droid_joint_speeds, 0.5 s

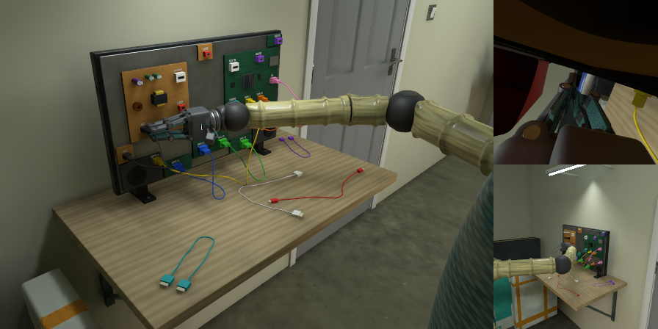R joints 90 23 86 79 5 -26 -5, 896 209 215, 15 99 -2, 1 -2 -100, 9. Torso joints 550. Camera 14 575 589, 71 -54 -45, -60 -80 1

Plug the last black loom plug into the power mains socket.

[0.00, 0.02, 0.00, 0.04, 0.00, 0.02, 0.00, 1.00, 0.000]
